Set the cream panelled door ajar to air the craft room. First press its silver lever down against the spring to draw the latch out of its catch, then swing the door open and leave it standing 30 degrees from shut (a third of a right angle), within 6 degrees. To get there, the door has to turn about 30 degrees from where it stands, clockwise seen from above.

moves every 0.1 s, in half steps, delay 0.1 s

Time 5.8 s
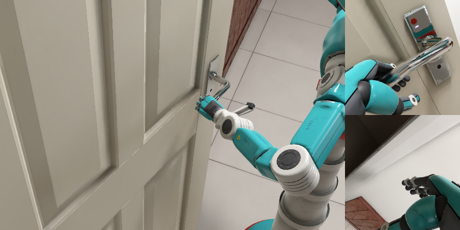C549 R548716559500600500407500537063t510492581i514569582m503570583r492570580l481569568e608704575 L544758489504578562571542443018t510483582i514455583m503455583r492455580l482452572e579723415

L561500446499516494500l500501500
L552498454500512497500
L544500461500510497500
L536500467500508497500
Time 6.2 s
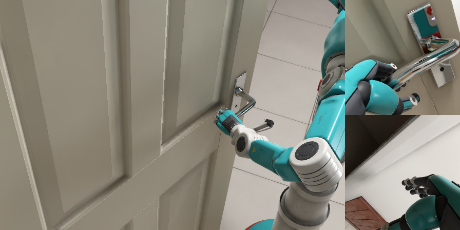C549 R548716559500600500407500537063t510492581i514569582m503570583r492570580l481569568e607704575 L555758478513578562566540436018t510483582i514455583m503455583r492455580l482454572e585709409

L528500474498506499500e500468503
L521500481500506500500e499476502
L515500491
L508500496t500499500
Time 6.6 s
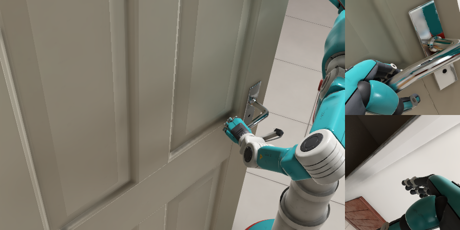C549 R548716559500600500407500537063t510492581i514569582m503570583r492570580l481569568e607704575 L560758472516578561564539433018t510484582i514455583m503455583r492455580l482454572e587702409

hold
L506500499
hold
hold
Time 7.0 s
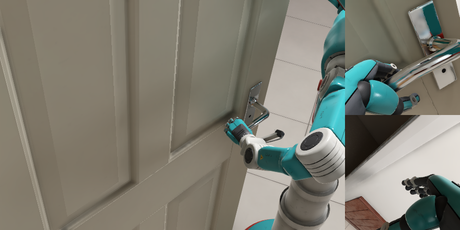C549 R548716559500600500407500537063t510492581i514569582m503570583r492570580l481569568e607704575 L560758472516578561563539433018t510483582i514455583m503455583r492455580l482454572e587702409

hold
hold
hold
L505500504
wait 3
L506498499t500506500i500494500m500494500r500494500l500494500
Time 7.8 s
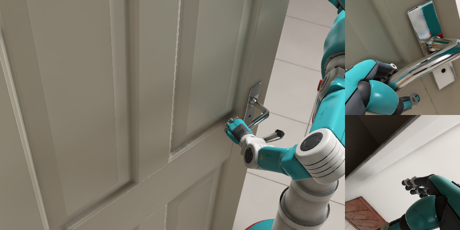C549 R548716559500600500407500537063t510492581i514569582m503570583r492570580l481569568e607704575 L560758472517578561564539433018t510483582i514455583m503455583r492455580l482454572e587702409

L506494499
L507486498t500509500i500491500m500491500r500491500l501493500
L508478493t500505500i500496500m500495500r500495500l500495500
L511468486t500507500i500494500m500494500r500493500l500493500
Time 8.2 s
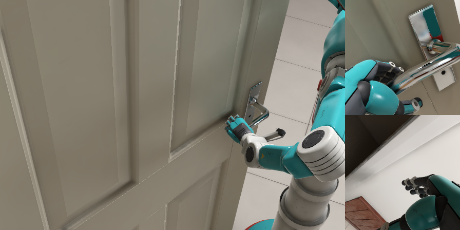C549 R548716559500600500407500537063t510492581i514569582m503570583r492570580l481569568e608704575 L561757472517578561563539433033t510490582i514447583m503447583r492447580l482446572e587700409

L518460481m500496500r500496500
L525454471
L533454462
L542462454
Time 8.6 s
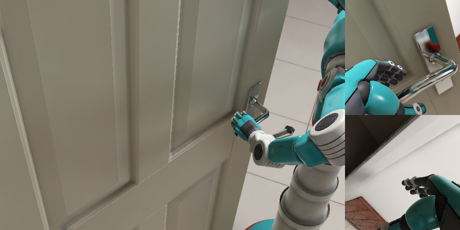C549 R548716559500600500407500537063t510492581i514569582m503570583r492570580l481569568e607704575 L564748466516578561564539433043t510496582i514443583m503443583r492442580l482440572e591690410

L547472448
L547482448
L543488452
L533492468
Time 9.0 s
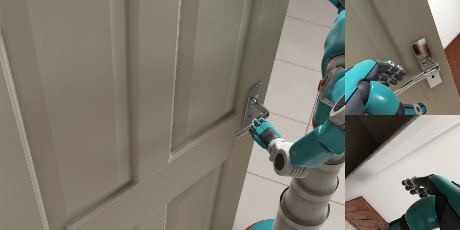C549 R548716559500600500407500537063t510492581i514569582m503570583r492570580l481569568e607704575 L574743456516578561564539433043t510496582i514443583m503442583r492442580l482440572e598678414

L521496481
L512500492
hold
hold
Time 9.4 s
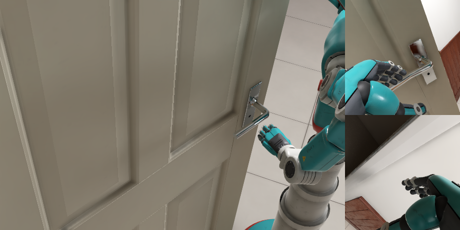C549 R548716559500600500407500537063t510492581i514569582m503570583r492570580l481569568e607704575 L577742452516578561564539433043t510496582i514443583m503442583r492442580l482440572e600676415

L503498500
hold
hold
hold
hold
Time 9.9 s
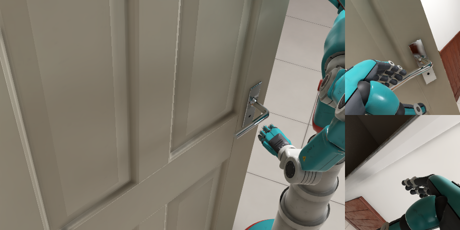C549 R548716559500600500407500537063t510492581i514569582m503570583r492570580l481569568e607704575 L577742452516578561564539433043t510496582i514443583m503442583r492442580l482440572e600676415

hold
hold
hold
hold
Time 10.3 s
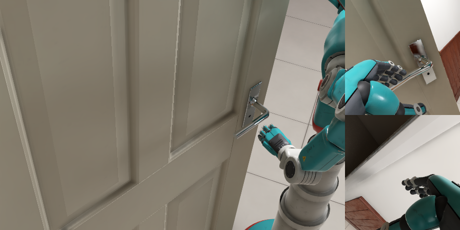C549 R548716559500600500407500537063t510492581i514569582m503570583r492570580l481569568e607704575 L577742452516578561564539433043t510496582i514443583m503442583r492442580l482440572e600676415

hold
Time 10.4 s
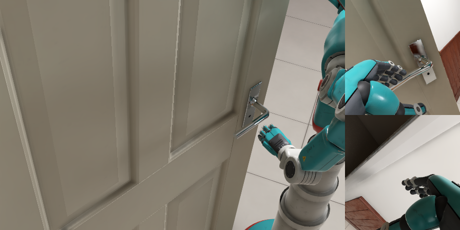C549 R548716559500600500407500537063t510492581i514569582m503570583r492570580l481569568e607704575 L577742452516578561564539433043t510496582i514443583m503442583r492442580l482440572e600676415

hold
hold
hold
hold
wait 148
done
